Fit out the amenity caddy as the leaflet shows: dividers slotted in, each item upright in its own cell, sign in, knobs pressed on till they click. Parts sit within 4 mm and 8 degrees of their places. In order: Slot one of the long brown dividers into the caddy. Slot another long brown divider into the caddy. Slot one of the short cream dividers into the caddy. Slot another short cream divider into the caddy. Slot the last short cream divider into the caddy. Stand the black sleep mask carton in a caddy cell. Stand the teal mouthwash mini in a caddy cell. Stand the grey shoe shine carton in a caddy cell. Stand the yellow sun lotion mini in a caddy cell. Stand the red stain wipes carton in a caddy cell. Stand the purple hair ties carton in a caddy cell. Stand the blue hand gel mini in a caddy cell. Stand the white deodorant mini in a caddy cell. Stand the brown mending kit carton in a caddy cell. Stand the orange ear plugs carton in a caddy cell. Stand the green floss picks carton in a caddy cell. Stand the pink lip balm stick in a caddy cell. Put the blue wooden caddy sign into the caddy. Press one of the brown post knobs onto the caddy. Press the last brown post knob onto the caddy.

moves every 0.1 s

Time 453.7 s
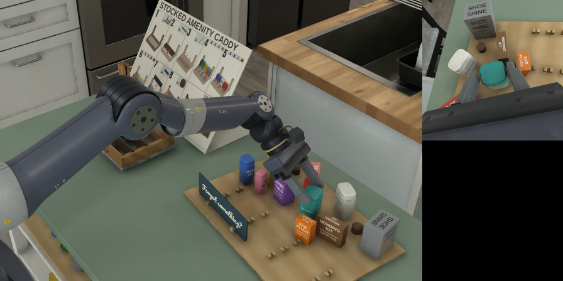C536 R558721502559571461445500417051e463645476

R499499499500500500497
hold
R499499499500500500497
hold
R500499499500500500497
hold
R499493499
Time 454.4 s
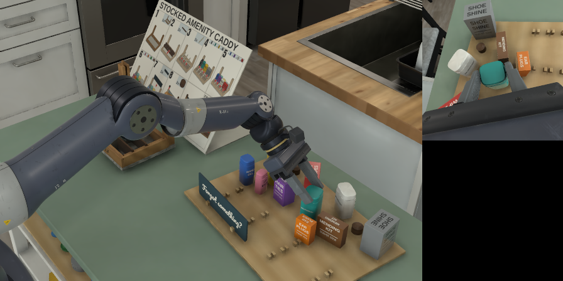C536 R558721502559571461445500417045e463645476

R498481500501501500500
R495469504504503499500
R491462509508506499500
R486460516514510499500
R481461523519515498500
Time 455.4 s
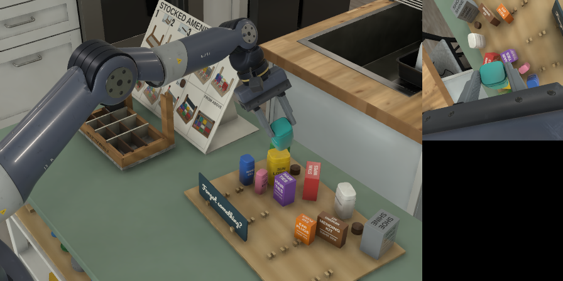C536 R538690525543588481412537471045e452628477

R460489541526532506500
R459494540525532508500
R459497539523532509500
R457498539521533511500
R455499539520534513500
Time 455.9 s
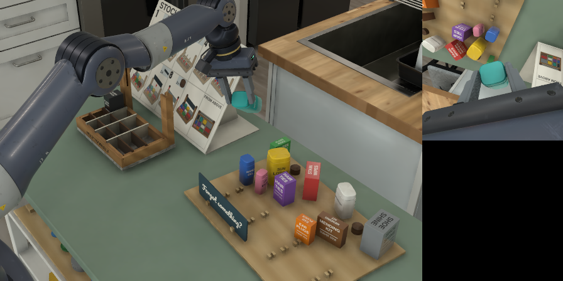C536 R515687548524597503411520542045e446626482

R455500538518534515500
R454499537517534516500
R453499537515534518500
R452498536514534520500
R452499534512533521500
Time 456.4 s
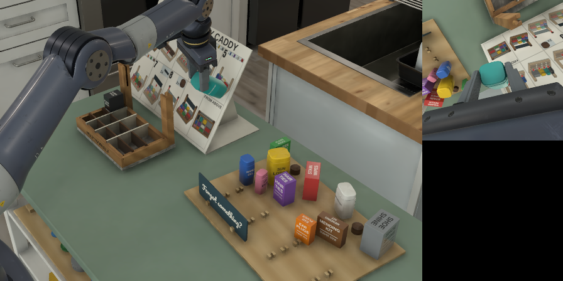C536 R490686569501597524455479587045e441625486

R452498533510533523500
R452498531507532524500
R451499531505532526500
R451498529504531527500
R453498527502529528500
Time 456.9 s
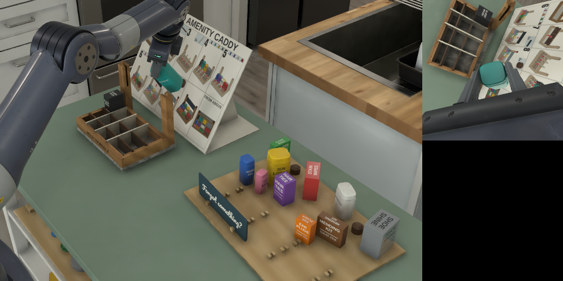C536 R463686587477588542526464590045e434624489

R454498525500528528500
R457503521499525527500
R461508518498522525500
R468514514497518522500
R477518509498512517500
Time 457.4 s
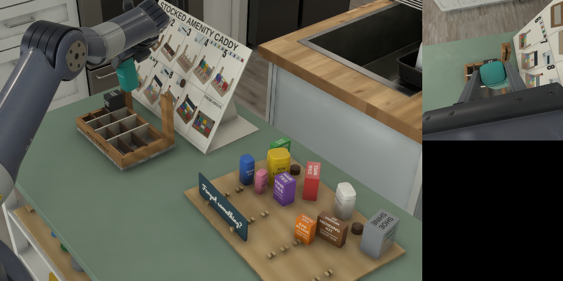C536 R442688598460575553571489569045e429626493

R487519504499507510500
R494514501500503505500
R498506500500501501500
R500500499
hold
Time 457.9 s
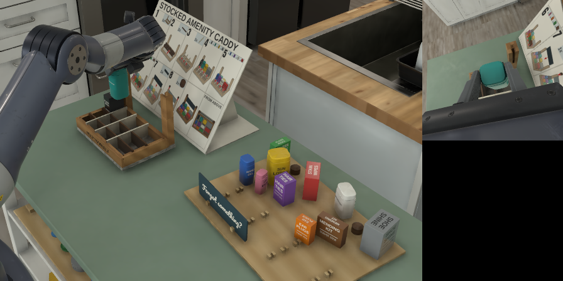C536 R437696601456571555579500562045e429629494

hold
hold
hold
R500498498
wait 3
R502507497
R503517495
R502528496
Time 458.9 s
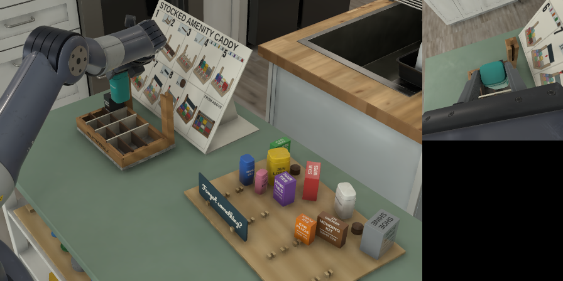C536 R438699600456571555578500562045e429630495

R501534498
R500535498
R500530498
R500522498
R500515499
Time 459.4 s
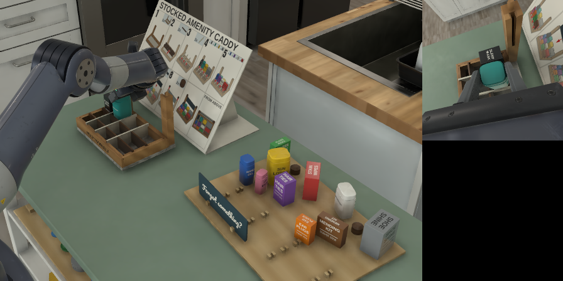C536 R438716600456571555578500562045e431638498

R500506499
hold
hold
hold
R500499498500500500514
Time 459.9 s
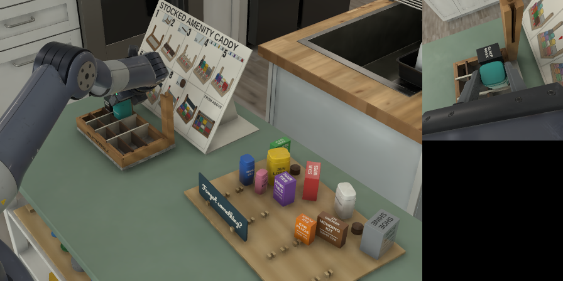C536 R438718600456571555578500562045e431639498

hold
hold
hold
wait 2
R499497499
R500488499
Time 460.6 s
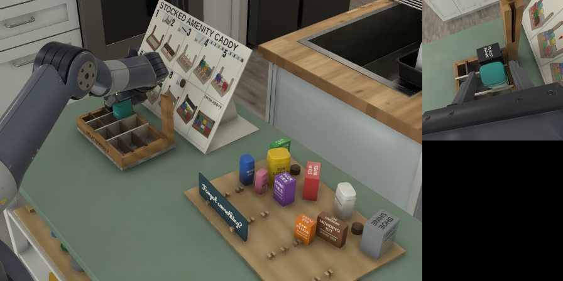C536 R438718600456571555578500562059e431639498

R501477498
R505470496500501500500
R511470493500503500500
R522472487501507500500
R531475481501509501500
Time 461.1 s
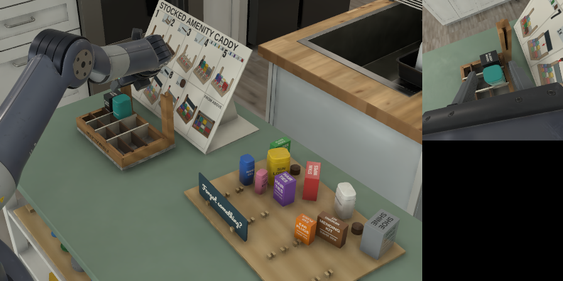C536 R443704597459570558582500558059e432629493

R541478475501511501500
R549482471501514500500
R552487469501515500500
R553492467500514500500
R553496467500514500500
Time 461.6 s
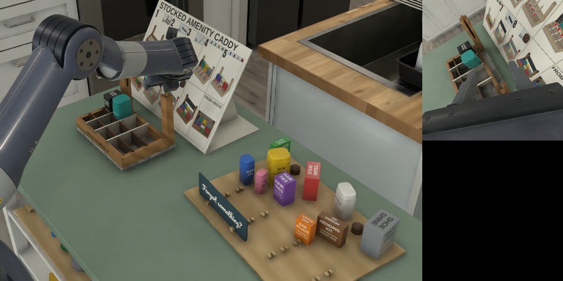C536 R469696582474569567593500536059e439618481

R553497467501514500500
R552499466501514501500
R552499465501514500500
R552499464501514500500
R551499464501514500500
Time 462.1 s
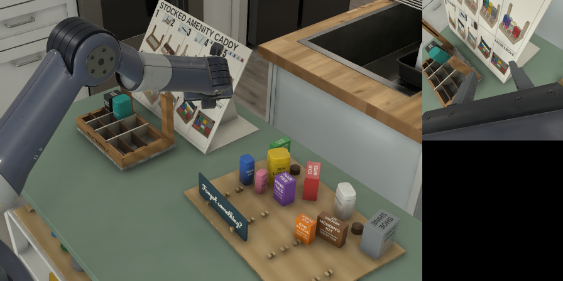C536 R498696564492568573599501510059e448615470

R552500463500514500500
R551499463500513500500
R551499462501513499500
R549499462501513499500
R548499462500513500500
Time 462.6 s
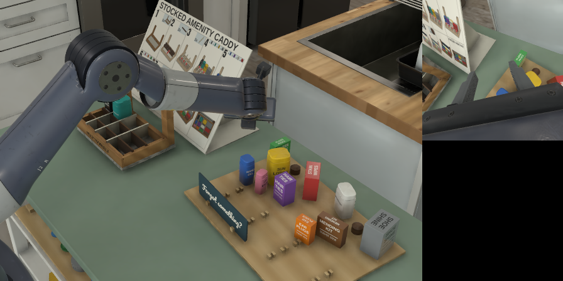C536 R524696546509567574599500487059e457616460

R549499460500513500500
R547500460501513499500
R548500459501513499500
R547499459501513499500
R547500458501513500500
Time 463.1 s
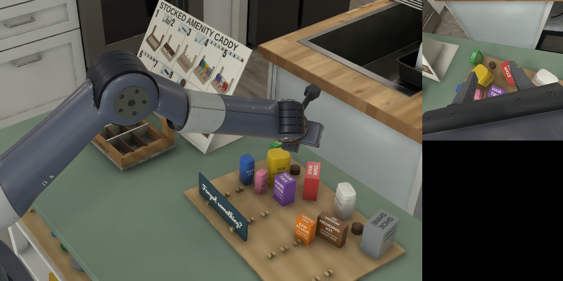C536 R553696522529566569592500462059e466621451

R546502458501512500500
R545505457500512499500
R544507457500513499500
R542510457500512499500
R539514459501511499500
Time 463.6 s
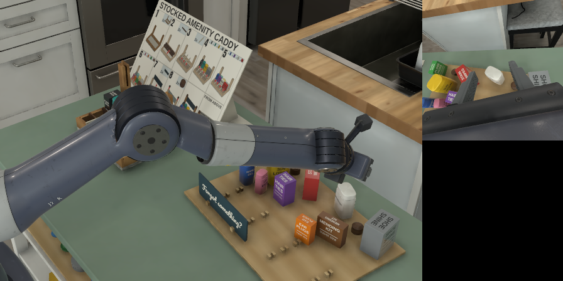C536 R578700499544565562581500442059e475633442

R536516462501511499500
R529519469500509499500
R521520477500506499500
R513519485500504500500
R507517491500503500500
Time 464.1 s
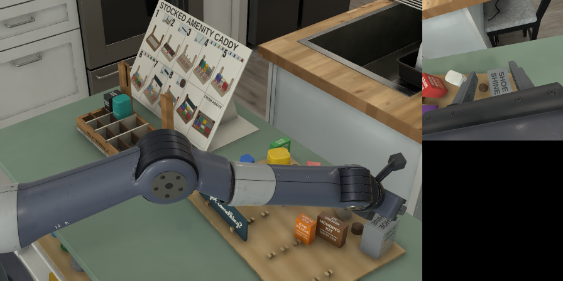C536 R593711484552565555572501431059e482649436

R502509496
R500502499
R499499500
hold
hold
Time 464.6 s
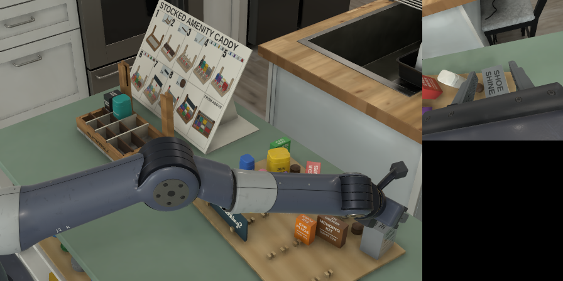C536 R594713483553565555571500430059e482651436

hold
R498499501
R497499501
hold
hold
hold
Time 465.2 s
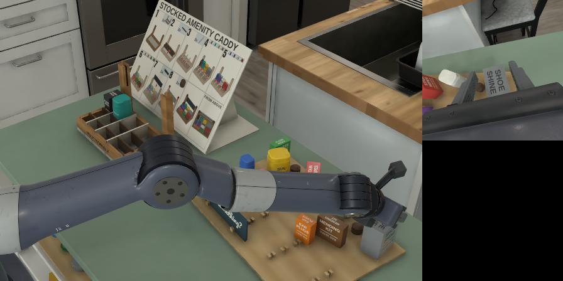C536 R593713483553565555571500430059e482650436

R498506500
R497514501
R498518501
R498518500
R499515500
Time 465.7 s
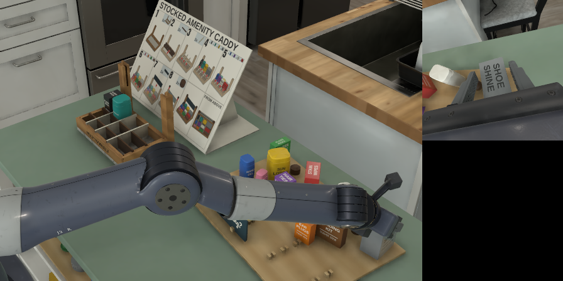C536 R593721483553565555571500430059e483654437

R499511500
R499506500
hold
hold
R499499499500500500497
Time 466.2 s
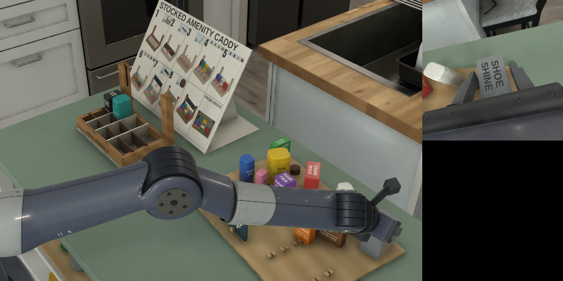C536 R593724483553565555571500430059e483656437

hold
R499499499500500500497
hold
R499499500500500500497
hold
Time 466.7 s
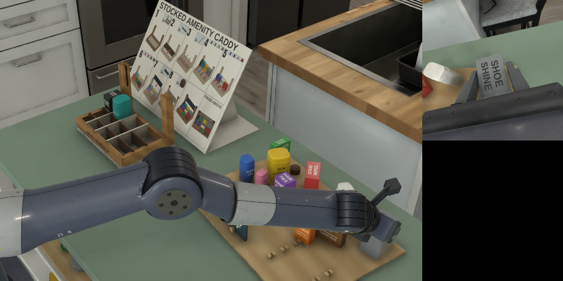C536 R593724483553565554571500430050e483657437

R498499500500500500497
hold
R499498500500500499497
hold
R499499500500500500497
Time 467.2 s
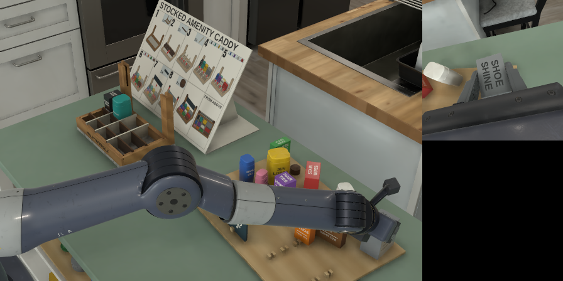C536 R593724483554564554571500430046e483656437

hold
R499497499
R499487500
R498475502500499500500
R495462506497496499500
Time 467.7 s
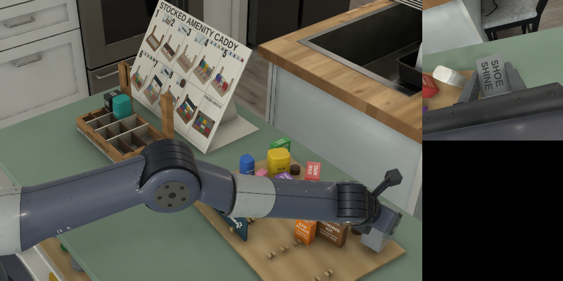C536 R592717484553565555572500431045e482653437

R491455510494492498500
R486454517491488496500
R481459523489484495500
R477467527487480495500
R474475528484476494500
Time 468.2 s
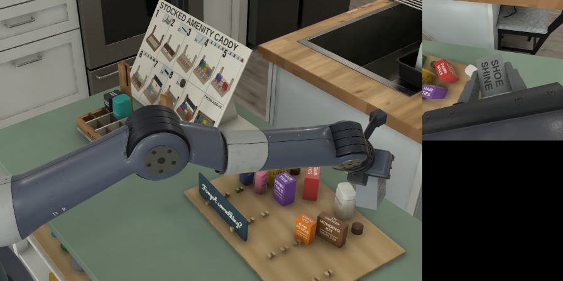C536 R583696496542572555588481457045e478639441

R469486531482472492500
R466494531482470492500
R462499531482468492500
R461500530481465491500
R460500527481464491500
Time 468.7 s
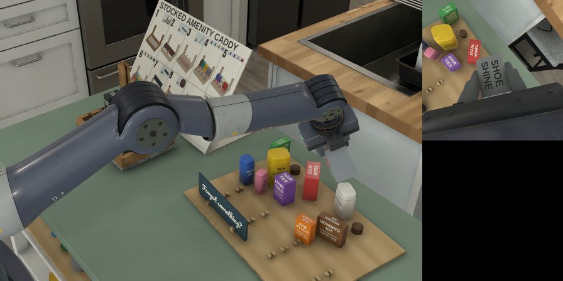C536 R564694512524585547589462524045e473634451

R461501524482464492500
R461500520483465493500
R461500519483464494500
R461500517483463494500
R462501514483463494500
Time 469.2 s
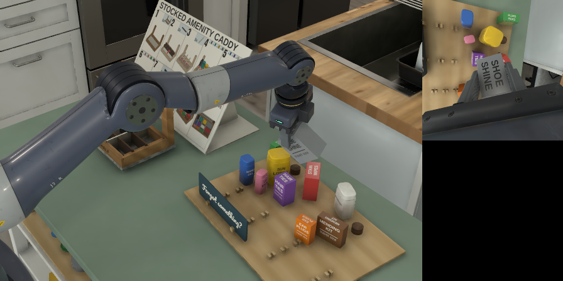C536 R543695523510596528546471584045e466631462

R464499511484464495500
R464499510484463496500
R465500508484462497500
R466499506483462498500
R467499504483463498500
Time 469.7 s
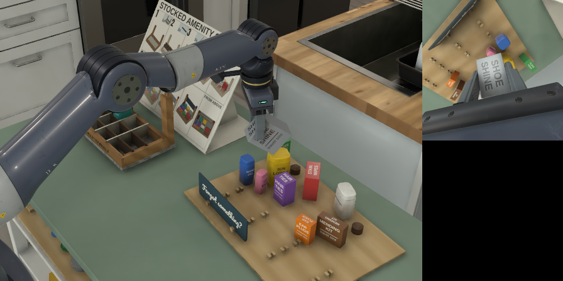C536 R524695528506600502477499597045e457628472

R469499504484464499500
R469499503483463500500
R471499501483464501500
R472497501482464502500
R472497500481464503500
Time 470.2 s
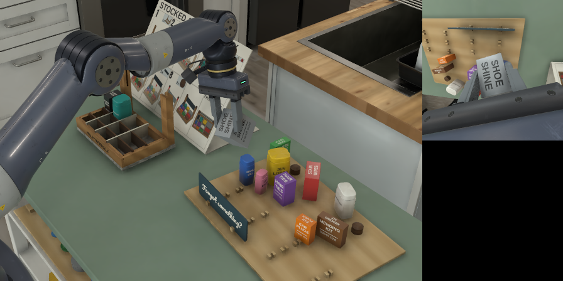C536 R510695530512597478425523561045e447625480

R473498500481465503500
R474498500480465504500
R474497500479466505500
R475497500478467505500
R475496500477469505500
